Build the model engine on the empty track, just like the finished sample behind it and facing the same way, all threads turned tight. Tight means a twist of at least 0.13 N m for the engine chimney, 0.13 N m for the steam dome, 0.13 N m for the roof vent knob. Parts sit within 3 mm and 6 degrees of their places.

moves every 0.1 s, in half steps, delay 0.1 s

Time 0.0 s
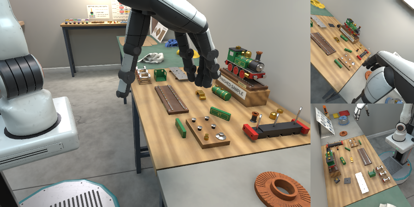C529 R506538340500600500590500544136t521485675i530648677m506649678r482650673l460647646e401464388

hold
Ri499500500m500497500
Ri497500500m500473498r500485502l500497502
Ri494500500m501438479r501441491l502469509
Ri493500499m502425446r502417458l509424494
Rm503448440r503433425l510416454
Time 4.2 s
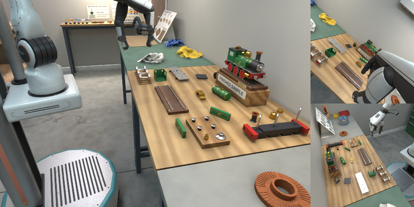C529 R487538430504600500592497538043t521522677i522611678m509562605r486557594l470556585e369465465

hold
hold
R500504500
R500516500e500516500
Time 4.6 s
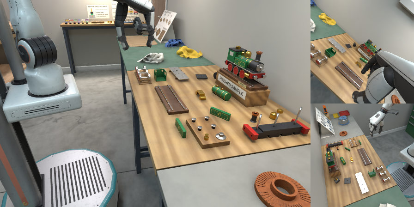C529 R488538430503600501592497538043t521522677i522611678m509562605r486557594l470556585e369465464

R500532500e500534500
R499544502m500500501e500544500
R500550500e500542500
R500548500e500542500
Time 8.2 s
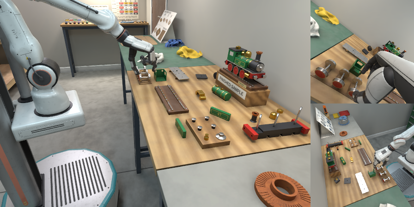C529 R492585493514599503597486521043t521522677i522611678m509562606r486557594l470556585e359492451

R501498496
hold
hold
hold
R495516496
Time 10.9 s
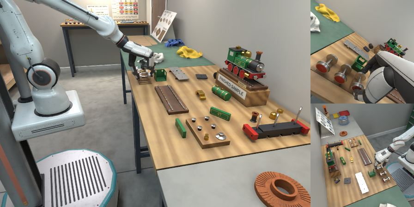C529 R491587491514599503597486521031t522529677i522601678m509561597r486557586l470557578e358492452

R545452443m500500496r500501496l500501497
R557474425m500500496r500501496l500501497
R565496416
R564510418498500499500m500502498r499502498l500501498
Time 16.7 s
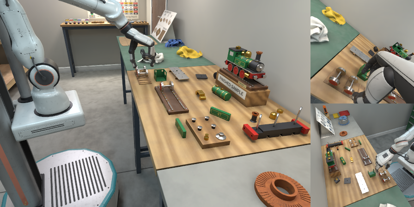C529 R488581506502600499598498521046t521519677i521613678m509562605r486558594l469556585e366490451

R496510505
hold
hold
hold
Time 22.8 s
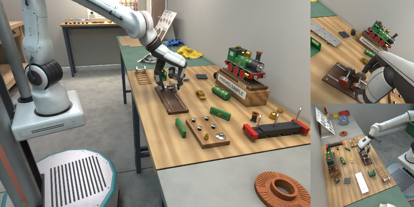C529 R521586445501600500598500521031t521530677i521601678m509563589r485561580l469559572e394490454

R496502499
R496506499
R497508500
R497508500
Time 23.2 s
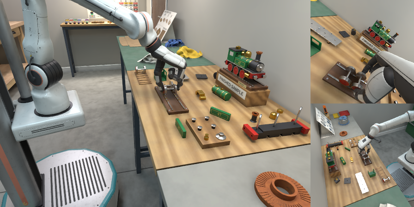C529 R520587445500600500598500521031t521530677i521601678m509563589r485561580l469559572e394490454

R497504500
hold
hold
R500500500t500509499i501491499
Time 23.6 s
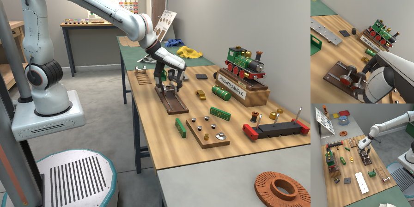C529 R520589445500600500598500522031t521530677i521601678m509563589r485561580l469559572e394490454

Rt499500500i500499500
Rt500499500i500501500
Rt500499500i500501500
Rt500498500i500502500
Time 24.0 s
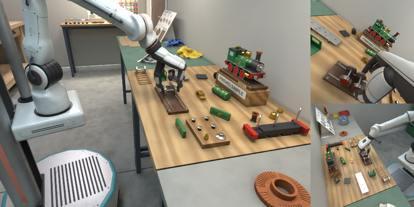C529 R520589445500600500598500521033t521528677i521603678m509563589r485561580l469559572e394490454

Rt500498500i500502500
Rt500492500i500508500m500499506r500500504l501498504
Ri500508500m500498510r500499506
Rm500498510r501495507l501497505
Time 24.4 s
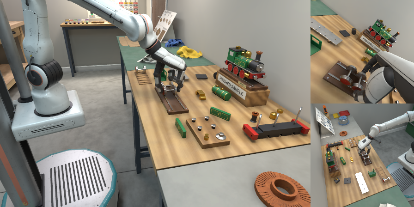C529 R520589445500600500598500521039t521525677i521607678m509563591r485560581l469558573e394490454

Rm500500508r500498507l501499506
Rm500501506r500499507l501499505
Rl501500505
R497488500m500500502r500500503
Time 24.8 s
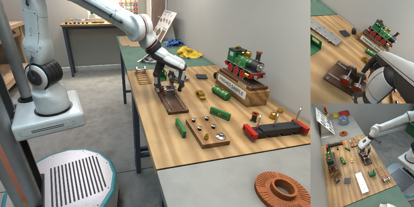C529 R520589445500600500598500521046t521519677i521612678m509562603r486557590l469556581e394490454

R497470500l500500502
R494456510
R486452530
R474456553
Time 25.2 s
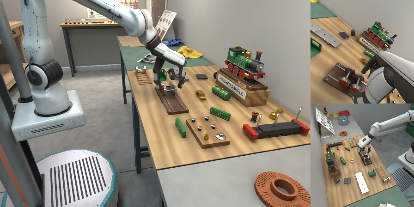C529 R520584446501600500598499521046t521519677i521612678m509562605r486557593l469555584e392489455

R464466574
R457478589
R456490593
R456498596
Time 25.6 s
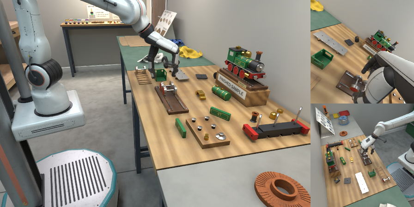C529 R513576461501600499598499521046t521519677i521612678m509562605r486557593l469555584e381489457

R456504593
R456508593
R454508592
R455508595
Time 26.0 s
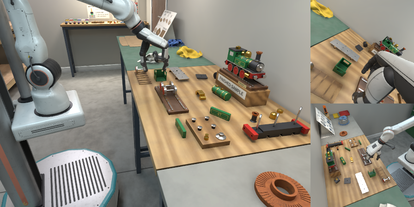C529 R502577484501600499598499521046t521519677i521612678m509562605r486557593l469555584e371489455

R456506593
R455508595
R455508595
R457508592
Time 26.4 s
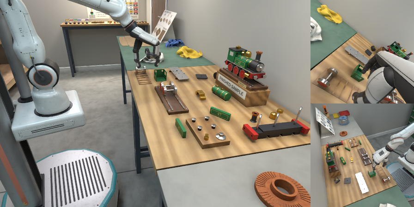C529 R494579502501600499598499521046t521519677i521612678m509562605r486557593l469555584e369489453

R461506584
R466512568
R478522542
R489522519
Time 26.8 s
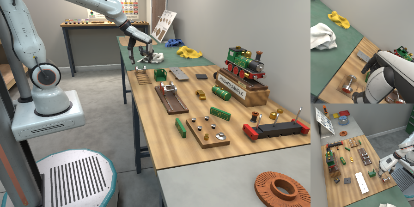C529 R484581522501600499598499521046t521519677i521612678m509562605r486557593l469555584e373489452

R498510506
hold
hold
hold
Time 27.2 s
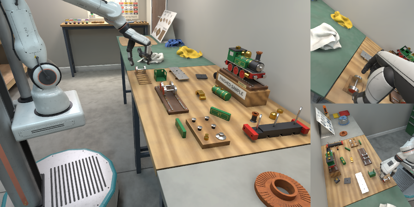C529 R484584523501600500598499521046t521519677i521612678m509562605r486557593l469555584e373489452

hold
hold
R500498497
hold
R500500497
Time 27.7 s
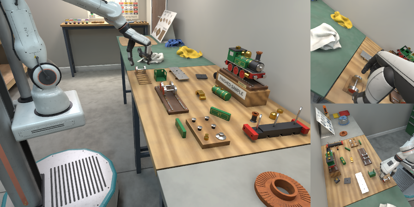C529 R484583523501600500598499521046t521519677i521612678m509562605r486557593l469555584e373489452

hold
hold
R500518500
R500536500
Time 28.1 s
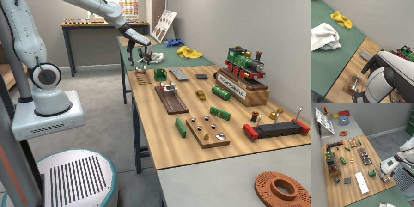C529 R484584523501600500598499521046t521519677i521612678m509562605r486557593l469555584e373489452

R500540500500498500500
R498532499
R500516497
hold
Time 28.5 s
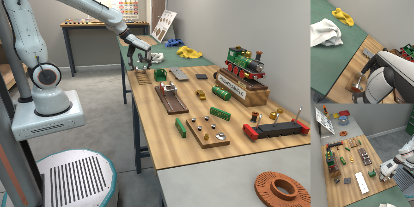C529 R484591523500600500598500522046t521519677i521612678m509562605r486557593l469555584e376489454

hold
hold
Rt500506500i500495500
hold
Rt500505500i500495500
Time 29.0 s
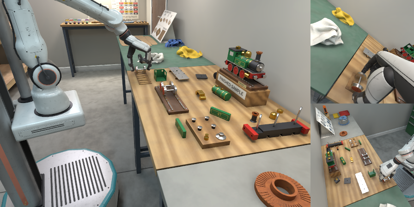C529 R484592523501600500598499522044t521521677i521611678m509562605r486557593l469555584e376489454

Rt500505500i500495500
Ri500495500
Rt500505500i500495500
Rt501500500i500494500
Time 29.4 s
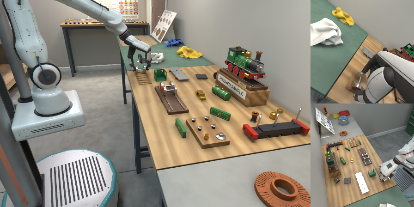C529 R484592523501600500598499522034t521527677i521605678m509562605r486557593l469555584e376489454

Ri500494500
Rt501507499i501494499m500500499r500500499
Rt500516497i501489497m500500496r500500496l501501497
Rt501521496i502484496m500500495l501501496
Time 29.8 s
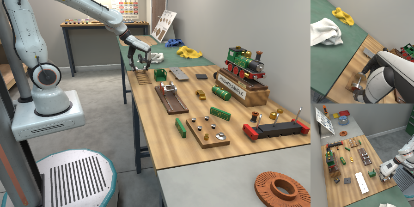C529 R484592523501600500598499522033t522527677i521601678m509562605r486557593l469555584e376489454

Rm500500495r500500496
R502488494i502483497m500500495r500500496l501501497
R506470487m500500496r500501496l501501497
R514456467m500500496r500501496l501501497
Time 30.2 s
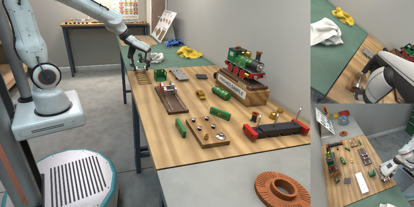C529 R484591523500600500598500522030t521530676i522601678m509562598r486557588l470557580e375489454

R526452441m500500496r500501496l500501497
R535452420m500500496r500501496l500501497
R539450413m500501496r500501496l500501497
R540454408
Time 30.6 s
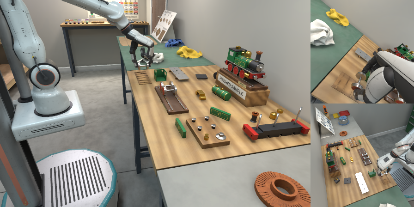C529 R489582511500600500597499522030t521530676i521601678m509562593r486559583l470558575e370489452

R540460406m500502498r499502498l500501498
R542468402
R544478401
R545488399
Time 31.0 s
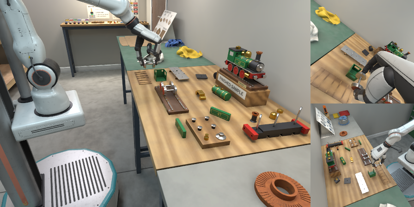C529 R498573491500600501597500522031t521530676i521601678m509564590r486560580l469560573e368490455

R543492398
R542494400
R542494400
R542494400
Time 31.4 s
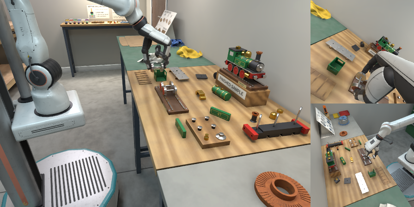C529 R508571469500600501597500522031t521530676i521601678m509564590r486561580l469560572e375489458

R542494400
R542498402498502499500
R544506401
R535526415
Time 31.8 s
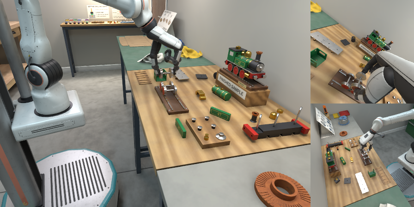C529 R518571445500600501598500522031t521530676i521601678m509564590r486561580l469560572e390489455

R522556443
R512566471
R503560490
R497538500
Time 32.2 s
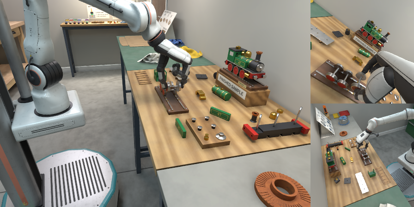C529 R523581433500600501598500522031t521530676i521601678m509564590r486561580l469560572e397490452

R497516503
hold
hold
hold
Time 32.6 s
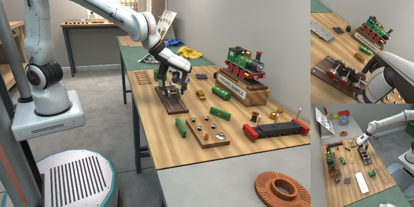C529 R523586433500600500598500522031t521530676i521601678m509564590r486561580l469560572e399491451

hold
hold
R497496503
hold
hold
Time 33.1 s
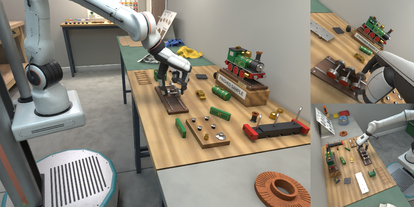C529 R523586433501600500598499522031t521530676i521601678m509564590r486561580l469560572e398491452

hold
R496502499
R496504499501498498500
R496508499
R497510500
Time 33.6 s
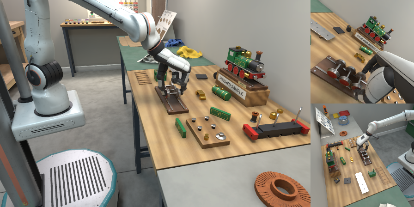C529 R523587433501600500597499522031t521530676i521601678m509564590r486561580l469560572e398491451

hold
hold
hold
R497500500t500509499i501491499
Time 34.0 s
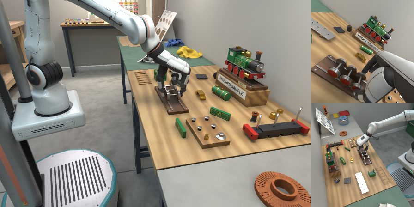C529 R523589433501600500597499522031t521530676i521601678m509564590r486561580l469560572e399491451

Rt500501500i500499500
Rt500499500i500501500
Rt500499500i500501500
Rt500498500i500502500
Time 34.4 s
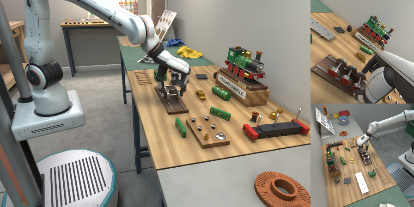C529 R523589433501600500597499522034t521528677i521603678m509564590r486561580l469560572e398491451

Rt500497500i500502500
R500498500t500493500i500508500m500499506r500499502l501497503
Rt500495500m500499508r500497509l500498504
Rt501497500m500500508l501497508
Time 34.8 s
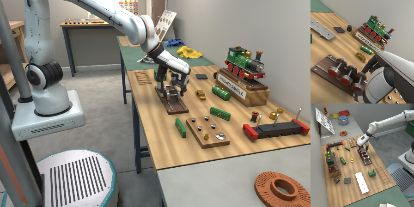C529 R523589433501600500597499522039t521524677i521607679m509564591r486560581l469559573e399491451

Ri500501500m500500508r500499504l500499505
R499488502m500499507r500500503l501500503
R499470502m500499505r500500503l501500502
R502456494500506500500l501500502
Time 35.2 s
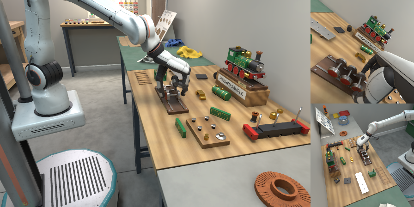C529 R523587433501600500597499523044t521521677i521611678m509562604r486558589l469556580e398491452

R510454482500514500500m500500501r500500503l500500502
R520460470500524500500r500500503l500500502
R526470459500530500500
R531480453498534499500l501499502
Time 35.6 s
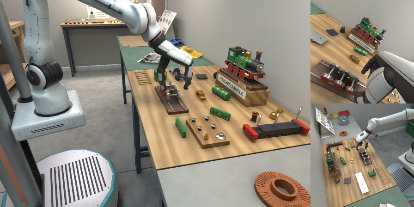C529 R525579430501600501599499512044t522521677i521611678m509562605r486557593l469556583e397490452

R533488452498536499500
R533498454498538499500
R531506453496538499500
R530510455496536499500
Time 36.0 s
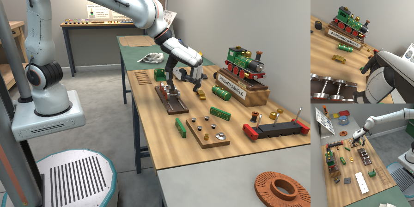C529 R533576418502600501598499481044t522521677i521611678m509562605r486557594l470555585e404492450

R532512456497536497500
R532514456497534497500
R529514459496532499500
R523510467496526499500
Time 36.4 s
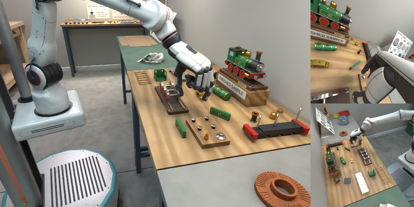C529 R539579409502600500591498459044t522521677i521611678m509562605r486557594l470555585e409494448

R516506477498518499500
R509504486498512499500
hold
hold
